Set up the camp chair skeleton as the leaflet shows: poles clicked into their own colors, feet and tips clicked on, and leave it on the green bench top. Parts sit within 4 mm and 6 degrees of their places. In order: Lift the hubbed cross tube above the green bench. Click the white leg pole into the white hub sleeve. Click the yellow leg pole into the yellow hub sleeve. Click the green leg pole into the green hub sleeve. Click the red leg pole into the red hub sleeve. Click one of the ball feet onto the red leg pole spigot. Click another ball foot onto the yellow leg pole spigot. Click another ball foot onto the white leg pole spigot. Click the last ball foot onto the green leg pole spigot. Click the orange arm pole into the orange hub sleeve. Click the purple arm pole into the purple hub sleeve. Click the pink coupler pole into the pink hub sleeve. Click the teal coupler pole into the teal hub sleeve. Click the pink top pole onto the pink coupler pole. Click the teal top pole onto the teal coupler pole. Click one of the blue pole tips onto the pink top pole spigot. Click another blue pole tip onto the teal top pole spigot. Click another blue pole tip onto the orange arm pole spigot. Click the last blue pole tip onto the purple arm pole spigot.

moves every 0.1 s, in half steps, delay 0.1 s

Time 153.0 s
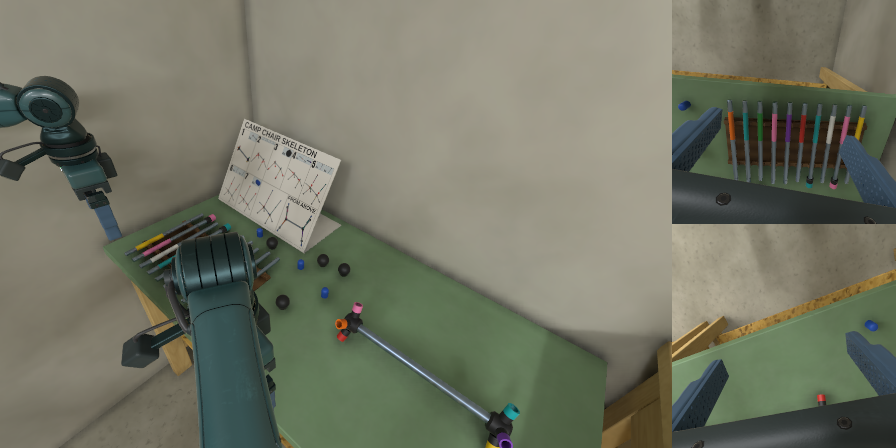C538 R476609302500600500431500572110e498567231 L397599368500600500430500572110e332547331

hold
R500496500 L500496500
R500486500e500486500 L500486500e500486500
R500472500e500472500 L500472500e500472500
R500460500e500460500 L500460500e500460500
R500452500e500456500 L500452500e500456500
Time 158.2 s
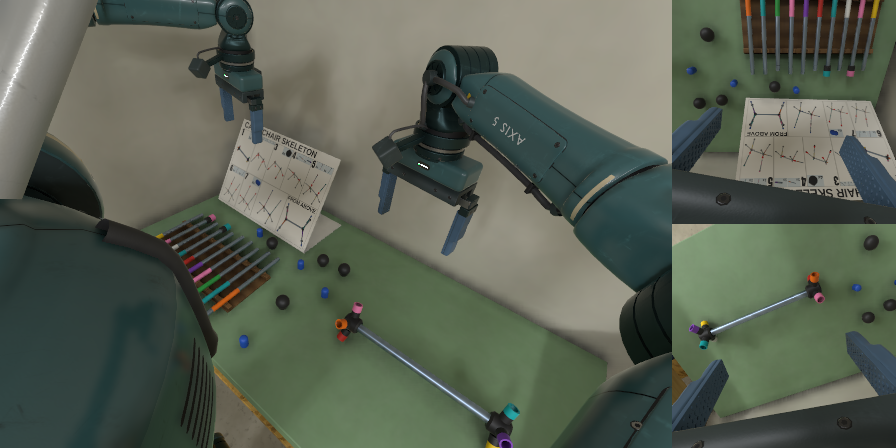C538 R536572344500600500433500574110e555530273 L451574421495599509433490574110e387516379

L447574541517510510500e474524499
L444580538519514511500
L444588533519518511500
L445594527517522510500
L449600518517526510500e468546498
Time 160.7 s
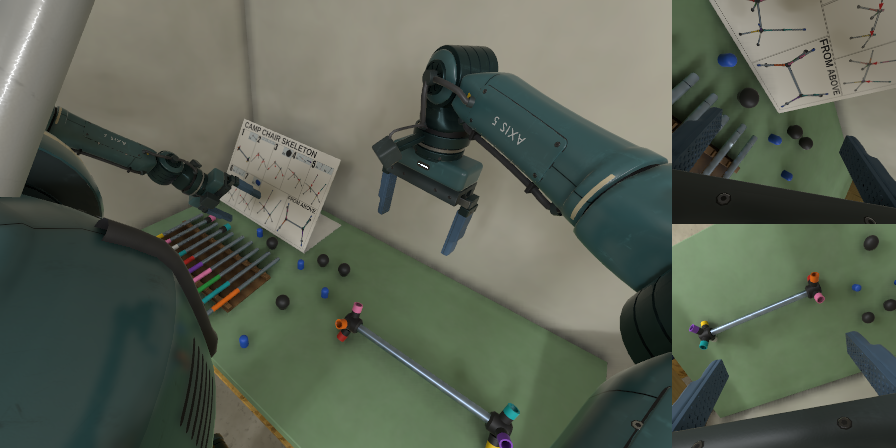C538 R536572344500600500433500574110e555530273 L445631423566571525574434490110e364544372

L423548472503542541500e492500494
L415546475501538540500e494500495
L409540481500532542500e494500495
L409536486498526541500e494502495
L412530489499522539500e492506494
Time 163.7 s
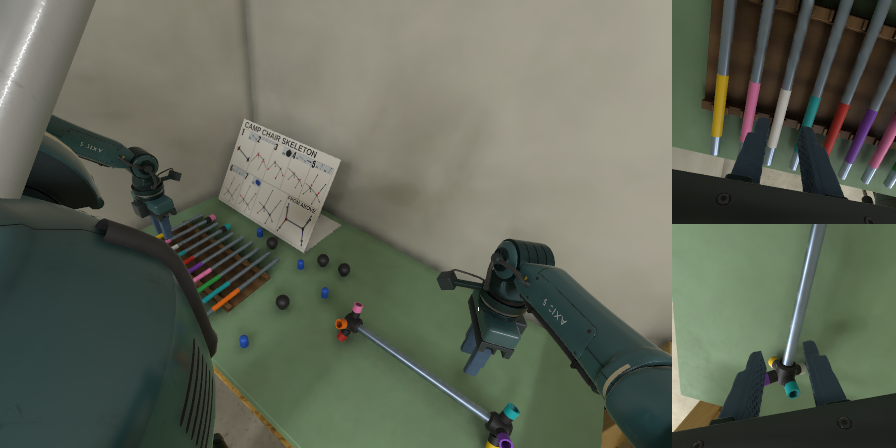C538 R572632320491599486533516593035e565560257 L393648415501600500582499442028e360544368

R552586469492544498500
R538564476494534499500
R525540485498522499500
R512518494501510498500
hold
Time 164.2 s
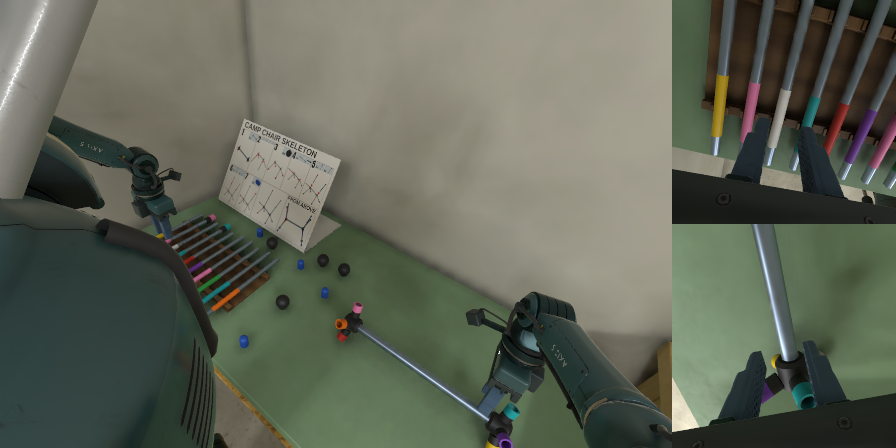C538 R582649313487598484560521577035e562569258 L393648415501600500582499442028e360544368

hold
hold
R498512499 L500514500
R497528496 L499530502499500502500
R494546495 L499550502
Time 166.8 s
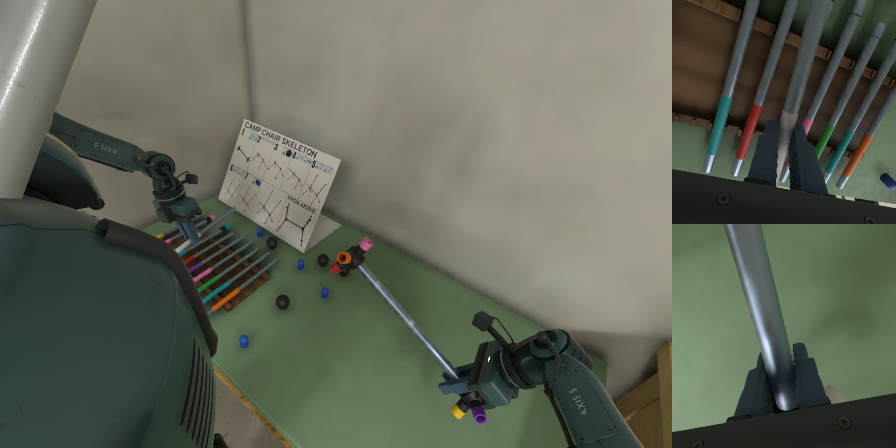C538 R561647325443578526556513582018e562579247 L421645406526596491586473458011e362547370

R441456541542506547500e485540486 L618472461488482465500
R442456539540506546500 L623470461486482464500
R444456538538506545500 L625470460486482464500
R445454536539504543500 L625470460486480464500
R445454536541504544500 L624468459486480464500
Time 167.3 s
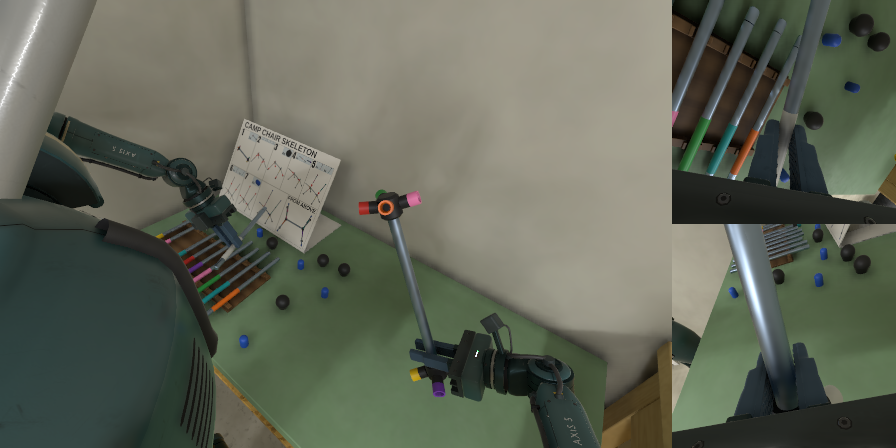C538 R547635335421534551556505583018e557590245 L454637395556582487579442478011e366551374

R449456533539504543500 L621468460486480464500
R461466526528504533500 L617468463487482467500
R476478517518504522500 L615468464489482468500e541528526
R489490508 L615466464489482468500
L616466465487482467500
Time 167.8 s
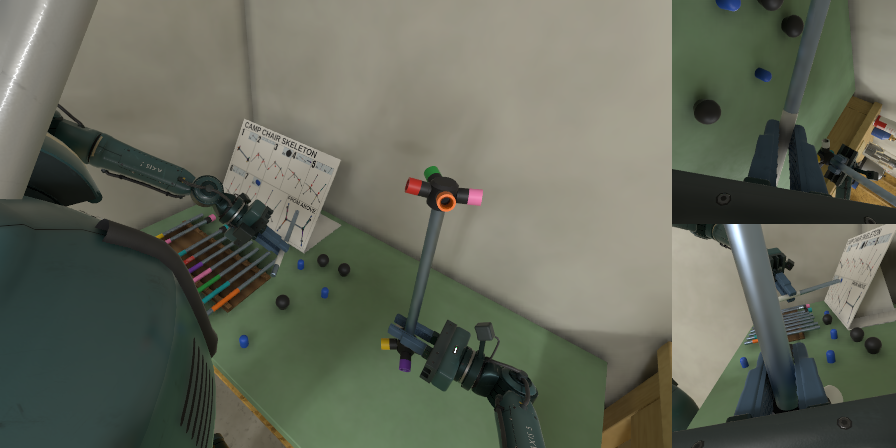C538 R538628341419500558558500581018e549599248 L485628385580559490559420499011e376559380

R500498500 L597474469489484472500
L576478476493488477500
L565480480493488481500
L565482480493488481500
L579478478492486479500e573510519
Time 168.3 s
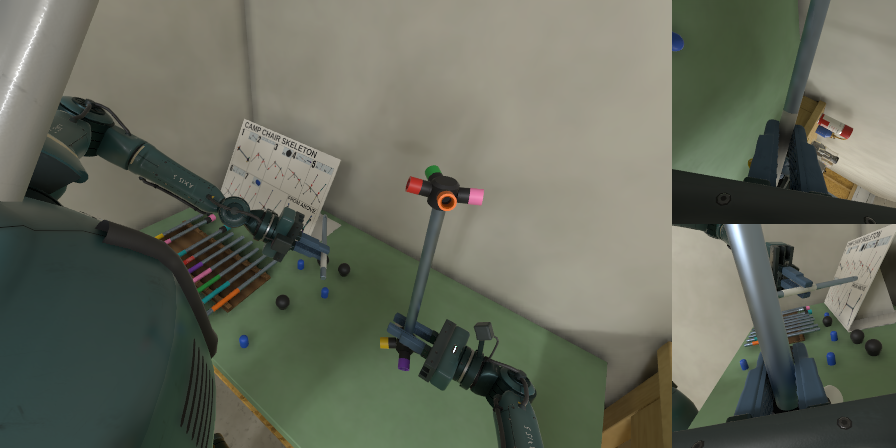C538 R538628341419500558558500581018e550599248 L507622378591540496540409512011e393561388

L585476474490486475500e579520515
L570478478492488479500
L544486486495492487500
L520492494
L505498498
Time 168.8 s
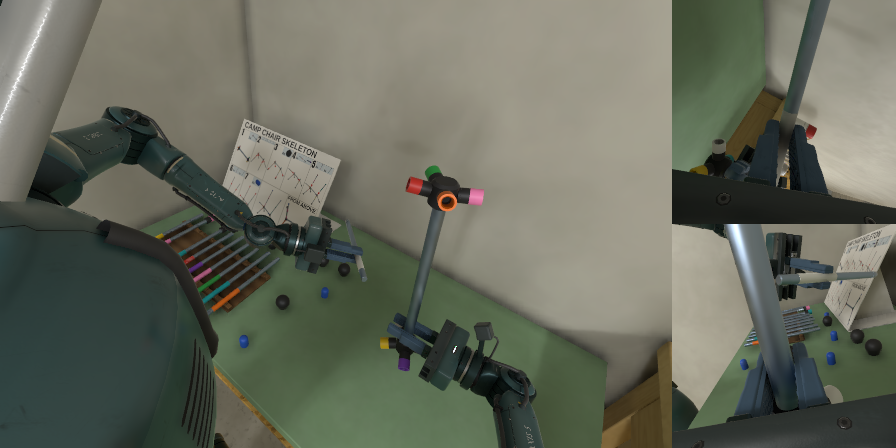C538 R538628341419500558558500581018e550599248 L522618373596526503525405521011e407565390

hold
hold
L505510498498500499500
L514522498
L530542497498500499500
L542558496496500498500
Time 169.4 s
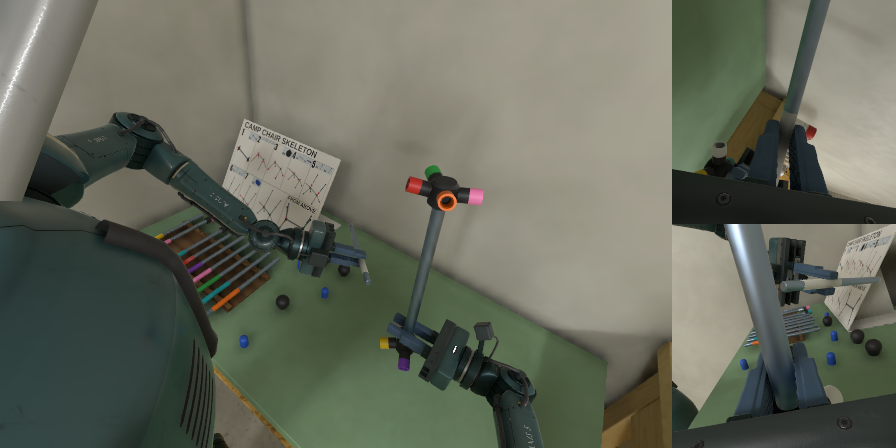C538 R538628341419500558558500581018e550599248 L526623373597526502525406522011e411569389

L546568495e556550485
L546570495496500498500e558548481
L549568495496500500500
L547570494496498500500
L540556490
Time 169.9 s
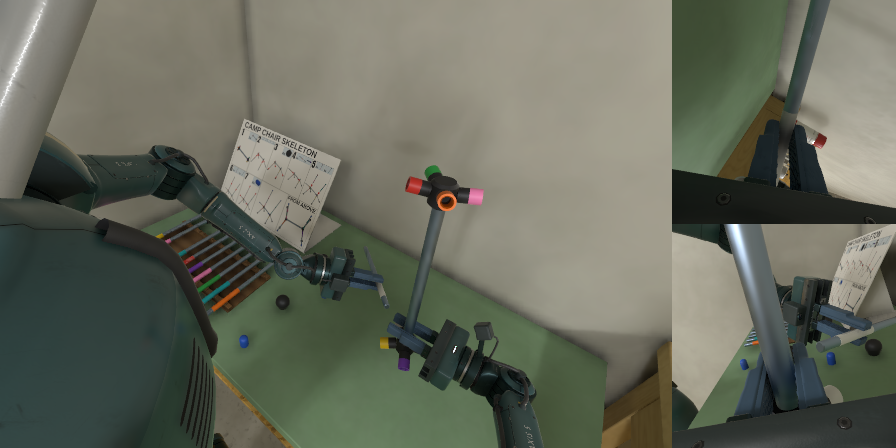C538 R538628341419500558558500581018e550598248 L539641371597525501524406526011e426582383

L529538485498500499500
L518518482
L508506479
L502496481
L500496480
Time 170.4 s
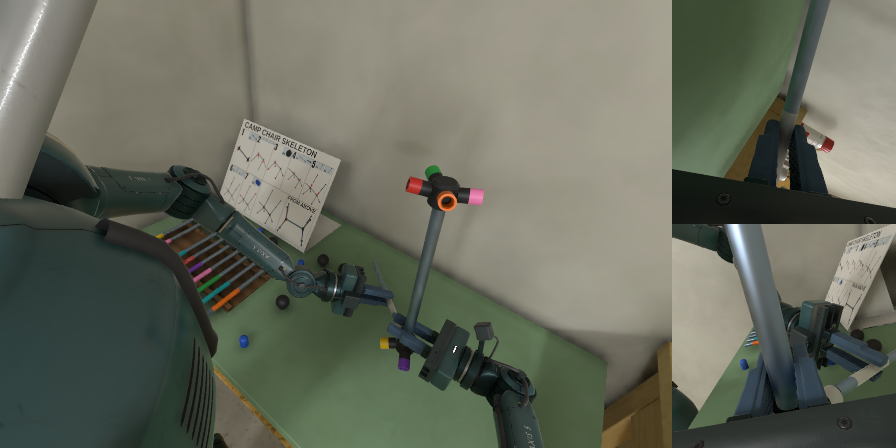C538 R538628341419500558558500581018e550598248 L543646367597524501523406526011e431587380

L501496485
L502496487
hold
hold
hold
L500498496
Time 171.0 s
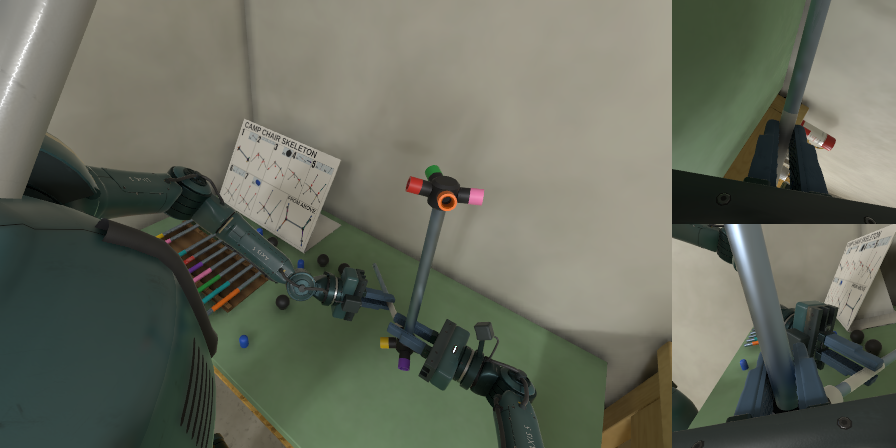C538 R538628341419500558558500581018e550598248 L543645365597524501523406526011e431587380

L502496492
L502494486497498501500
L501494479
L501492474
L502492472500502500500
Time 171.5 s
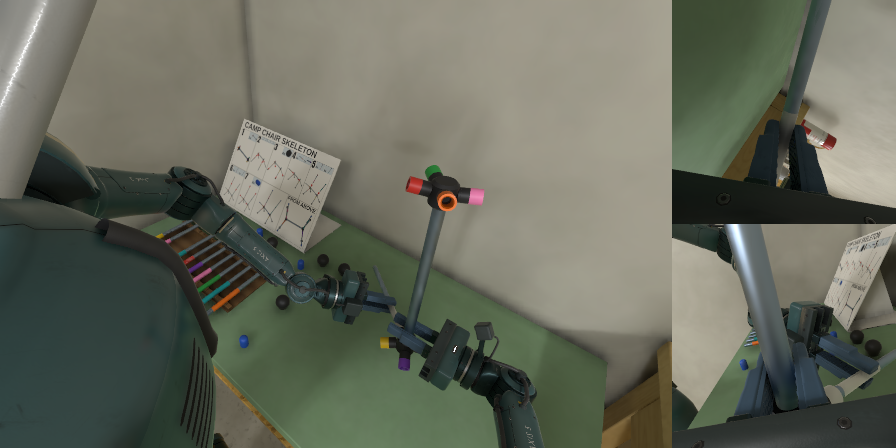C538 R538628341419500558558500581018e550598248 L543644361597525502524407527011e432587380

L503492475498504499500
L504490469
L505490467
L506490465497508496500
hold
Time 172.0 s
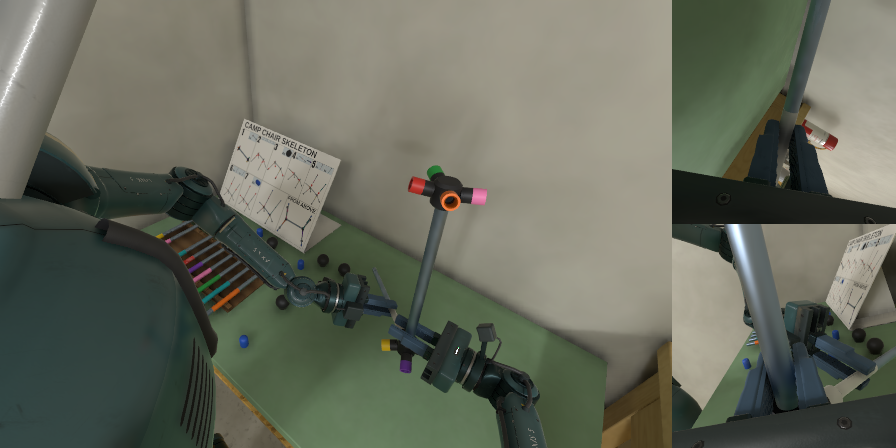C538 R538627340418501558558501582018e550598247 L544644359597526503524407527012e432587379

hold
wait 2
L504492473498506495500
L505492471498504490500
L505492471500504482500
L505492471500502478500
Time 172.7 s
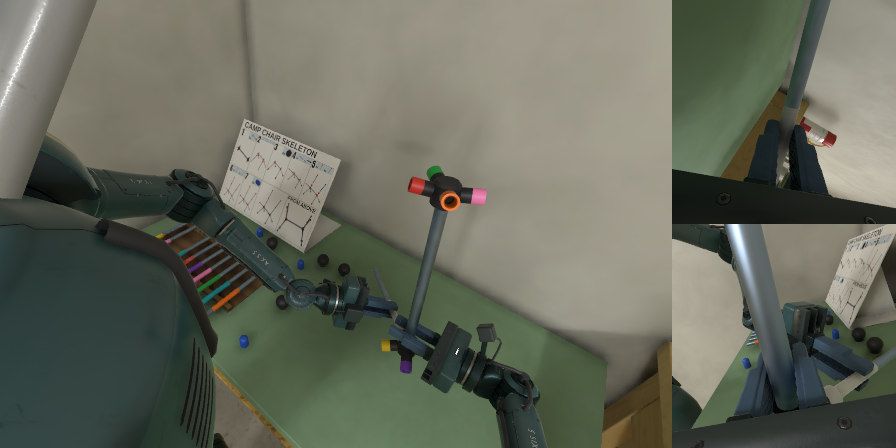C538 R538628340418501558558501582018e550598247 L544644358597523503521406527011e432589379

L505492471500502480500
L505492471500504487500
hold
L503492475498506495500
hold
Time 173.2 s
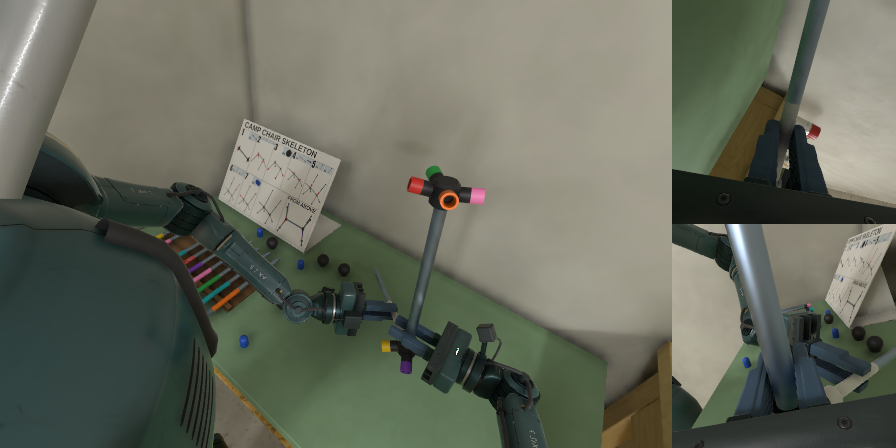C538 R538628340418501558558502582018e550598247 L544644357599511506510404526011e432594375

hold
L504494482
L503496488501506498500
L502498496501504498500
L500500504501502498500
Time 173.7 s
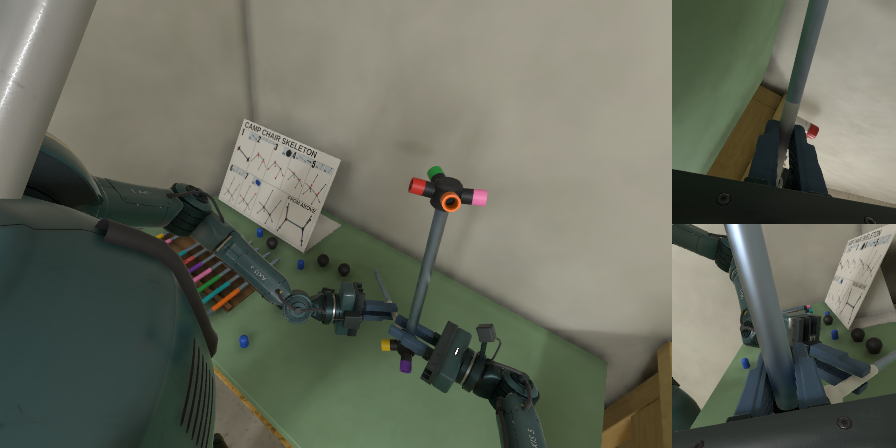C538 R538628340419501558558501581018e550598247 L544644357599511506509404527011e432594375

L500502509
L499502511500500500517
L500502509
L499502506
hold
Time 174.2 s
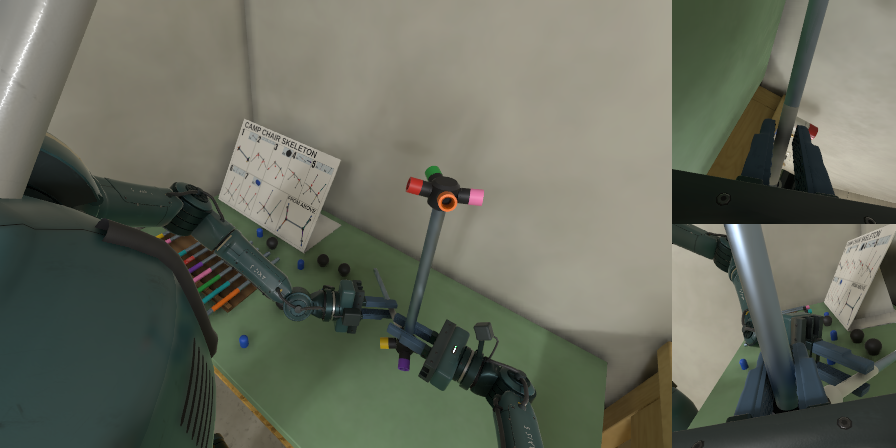C538 R538628341419501558558500581018e550598248 L544644359599510505508404527022e432594375

L497500501
L487500500
L476496500500500500496
L460490496501500503500
L448480497502502505500
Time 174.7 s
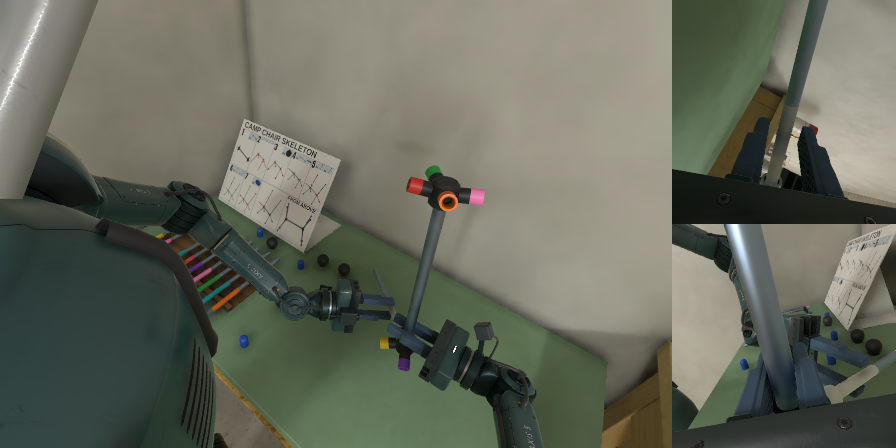C538 R538628341419500558558500581018e550598248 L540644359599510505509404526024e427593377

L440470505505506513500e445456536
L436466514509510522500e440434542
L414478528512514530500e421422540
R500498500 L393496540513518533500e406420531
R497490501503500495500 L381506550514518536500
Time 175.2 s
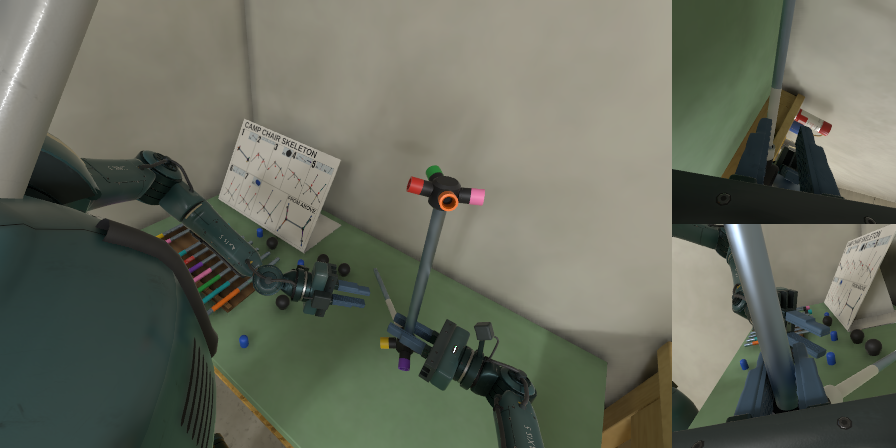C538 R538628341419500558558500581018e550598248 L521638363596529499528406518024e408576386

R499478502504500486500 L384510549514518536500
R500466500507500481500 L395510543512516530500
R500458500508500477500 L408510536509512527500
R499458502509500476500 L416512533508510526500e430478480
R500466500507500481500 L417510534509512524500e428490470
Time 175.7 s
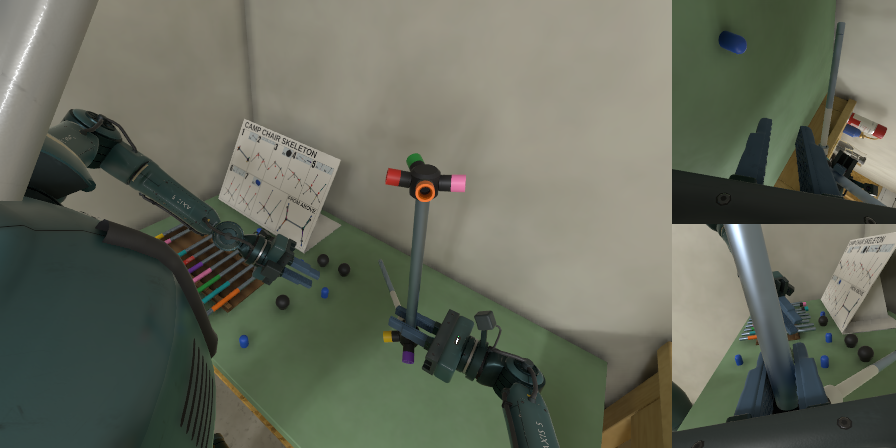C538 R538622341419509558557489581018e553596243 L495640374585552492553415503024e390565386

R500476500503502488500 L412510536510512525500e434484471
R500484500503502493500 L406508539511512528500
R500492500502500496500 L394508545512514530500
L384510549513516533500
L378510551512516535500
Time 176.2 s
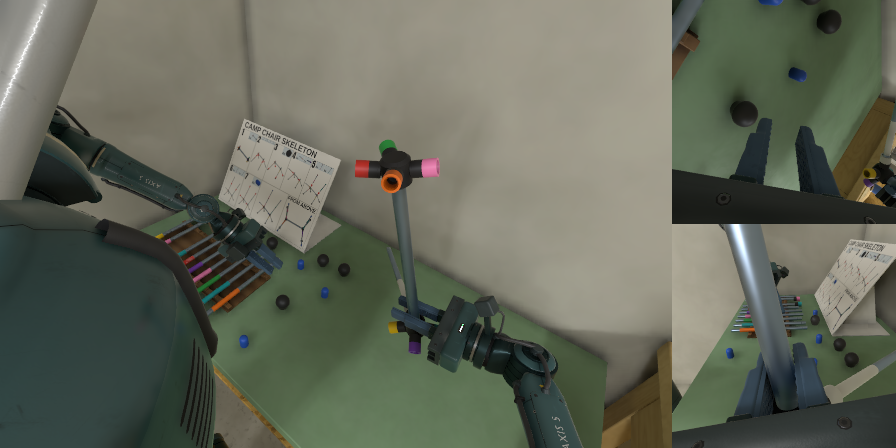C538 R538616342421517559556480580018e557592240 L468642386566574489573433487024e371556377

L378510551512516535500
L378510553512516535500
L376510552514516536500
L378508553514516536500
L372508554514516536500
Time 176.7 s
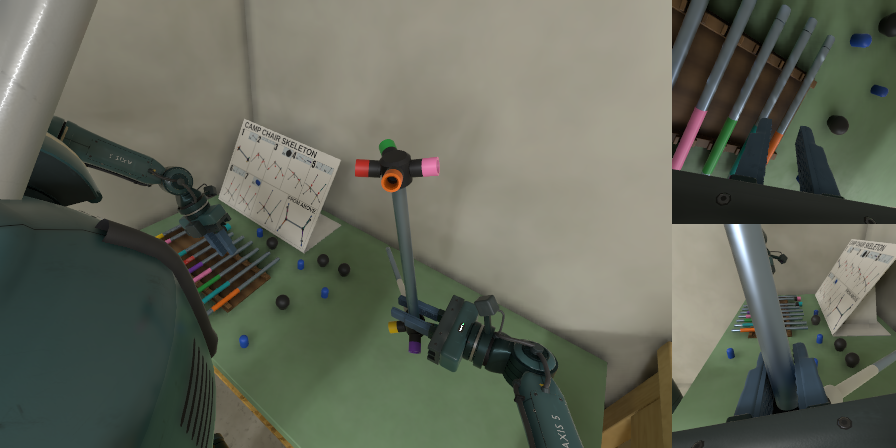C538 R538616342421516559556480580018e556592240 L435645399538592492587461468024e363548371

L370508555514516536500
L367506556513516537500
L371506556514516536500
L377506554514516536500
L379504553514516536500
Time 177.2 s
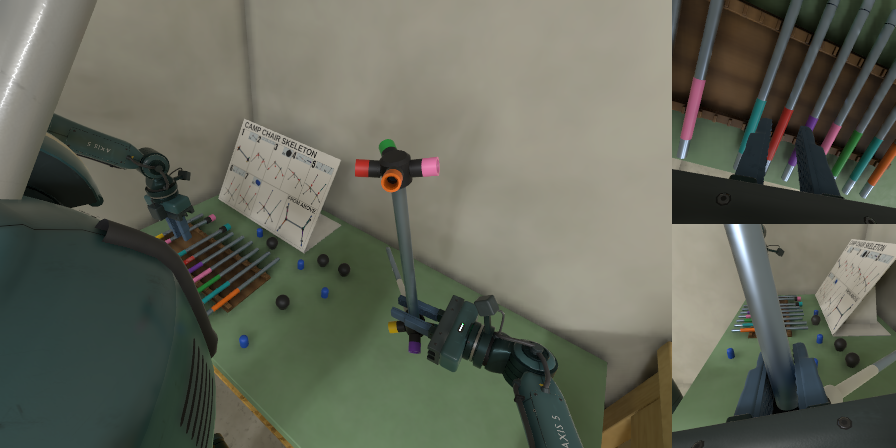C538 R538616342421516559556480580018e556592240 L401646414506600501587495452024e360544368

L394502547512514530500
L422502534509510522500
L452502522507506514500
L480500510
hold
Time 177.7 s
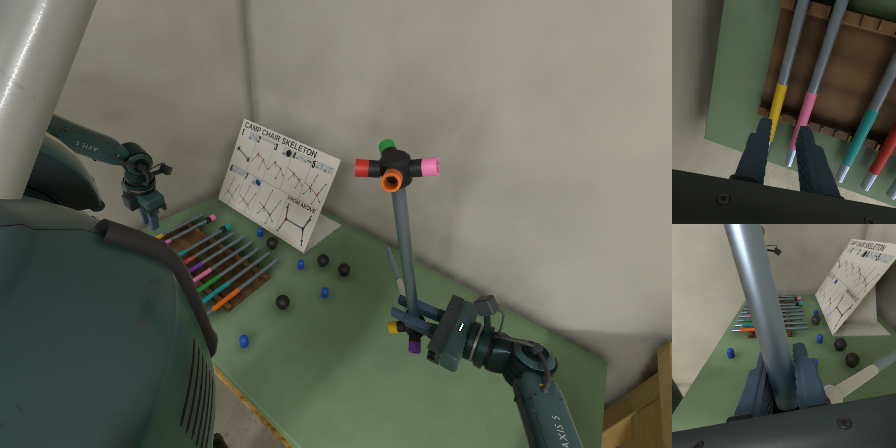C538 R538616342421516559556480580018e556592240 L380647423486599509581516444024e360544368

hold
hold
L501514503
L497530505
L496550509
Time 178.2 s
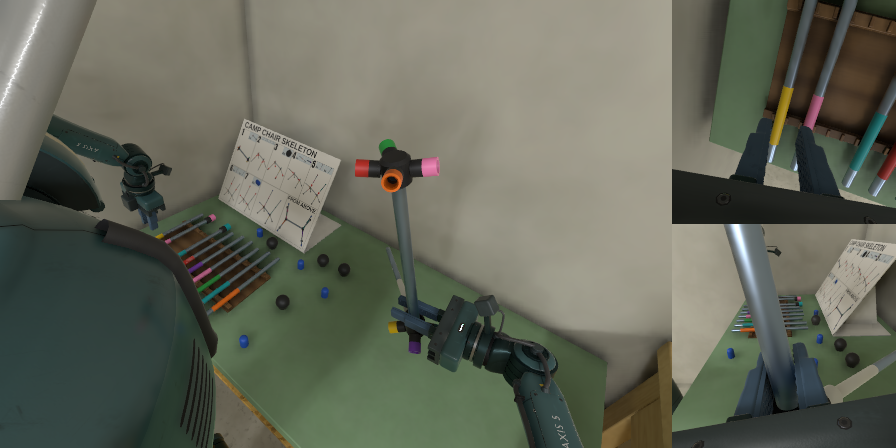C538 R538616342421516559556480580018e556592240 L379650424486599509581517444024e361545369

L495562511
L494560508
L493548506
L496530505
L498518504501500503476
